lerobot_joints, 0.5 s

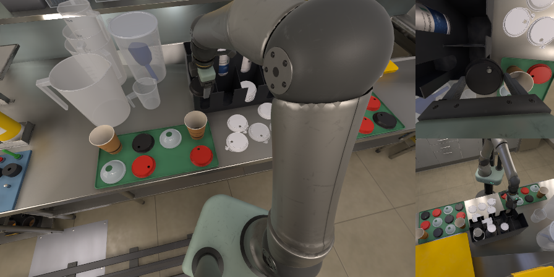R joints -44 23 -4 97 1 48 92, 462 368 198, 17 13 -98, -76 -61 -21, 88. Torso joints 497. Base. Head 20 60. Camera -5 173 672, 47 17 -87, 35 -94 0
{"j1.pos": -44.3, "j2.pos": 22.8, "j3.pos": -3.7, "j4.pos": 97.2, "j5.pos": 0.9, "j6.pos": 47.8, "j7.pos": 91.6, "grip.pos": 80, "t1.pos": 497.4, "forward.pos": 0.0, "left.pos": 0.0, "turn_left.pos": 0.0, "pan.pos": 20.3, "tilt.pos": 60.3}

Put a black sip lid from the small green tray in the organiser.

{"j1.pos": -43.6, "j2.pos": 28.4, "j3.pos": -5.7, "j4.pos": 88.8, "j5.pos": 1.4, "j6.pos": 49.9, "j7.pos": 95.9, "grip.pos": 75, "t1.pos": 497.5, "forward.pos": 0.1, "left.pos": 0.0, "turn_left.pos": 0.0, "pan.pos": 20.4, "tilt.pos": 60.3}
